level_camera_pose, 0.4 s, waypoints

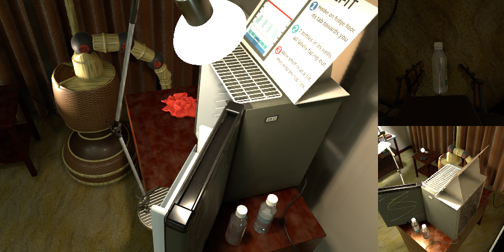R -50 1666 1713, 10 97 22, 92 0 -39, 95. Base. Camera 1780, 3 69 72, 100 -5 0
R488916678510597522592500461095 B500500500

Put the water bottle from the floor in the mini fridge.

R486936676509598520592500462095
